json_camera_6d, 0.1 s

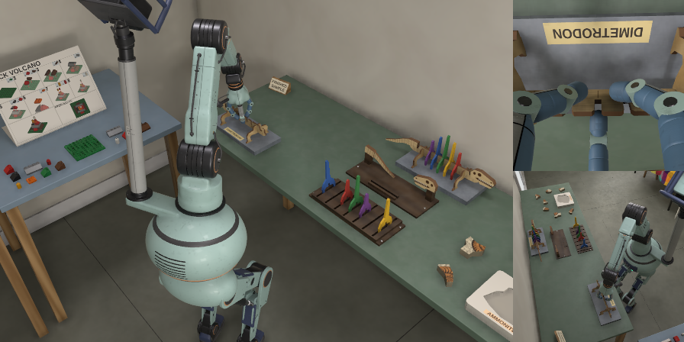R -57 -215 2192, 14 72 68, -14 -66 73, 25, tips 0 -20 147, 17 10 146, -18 11 147. Base. Camera 1282, -5 -77 -64
{"arm": {"position": [-0.057, -0.215, 2.192], "rotation": [-0.980, 0.201, -0.011, -0.144, -0.663, 0.735], "gripper": 0.025, "thumb": [0.000, -0.020, 0.147], "index": [0.017, 0.010, 0.146], "middle": [-0.018, 0.011, 0.147]}, "base": [0.000, 0.000, 0.000]}

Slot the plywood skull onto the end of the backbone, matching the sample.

{"arm": {"position": [-0.058, -0.222, 2.186], "rotation": [-0.980, 0.201, -0.011, -0.144, -0.663, 0.735], "gripper": 0.031, "thumb": [0.000, -0.026, 0.147], "index": [0.022, 0.013, 0.146], "middle": [-0.023, 0.013, 0.147]}, "base": [0.000, 0.000, 0.000]}
